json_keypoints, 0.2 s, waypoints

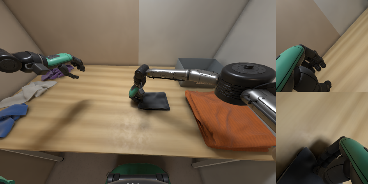R 506 -15 19, 4 -45 -89, 3 89 -45, 2, tips 19 36 124, 22 53 126, 4 52 126, -13 48 122, -28 49 109. L 521 295 225, 32 -14 -94, -85 40 -35, 31, tips 15 -24 124, 21 -69 125, 4 -69 125, -13 -70 122, -28 -72 109. Base. Head 0 40. Camera 137 0 497, 68 0 -73, 0 -100 0
{"right": {"points": [500.4, 39.7, 125.9, 505.2, -24.2, 23.9, 505.9, -4.8, 14.1], "thumb": [19.0, 36.0, 124.0], "index": [21.8, 53.3, 125.6], "middle": [3.9, 52.2, 125.8], "ring": [-12.8, 47.7, 122.0], "little": [-27.6, 49.4, 109.2]}, "left": {"points": [482.3, 310.8, 337.5, 499.7, 304.5, 216.3, 542.6, 284.5, 234.0], "thumb": [15.3, -23.7, 124.1], "index": [20.6, -69.1, 124.9], "middle": [4.0, -69.5, 125.0], "ring": [-12.8, -69.7, 121.9], "little": [-27.9, -72.2, 109.0]}, "base": [0.0, 0.0, 0.000], "head": [0.000, 0.699]}

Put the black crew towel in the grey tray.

{"right": {"points": [499.6, 38.0, 129.0, 504.4, -24.3, 26.0, 505.1, -6.3, 17.2], "thumb": [21.8, 79.1, 99.0], "index": [18.5, 29.1, 113.3], "middle": [5.0, 38.1, 118.1], "ring": [-12.8, 46.9, 121.2], "little": [-27.8, 50.2, 109.1]}, "left": {"points": [482.6, 310.7, 337.5, 499.9, 304.5, 216.2, 543.0, 284.4, 234.0], "thumb": [15.3, -23.8, 124.1], "index": [20.6, -69.2, 124.8], "middle": [4.0, -69.4, 125.1], "ring": [-12.8, -69.6, 122.0]}, "base": [0.1, 0.0, 0.000], "head": [0.000, 0.698]}
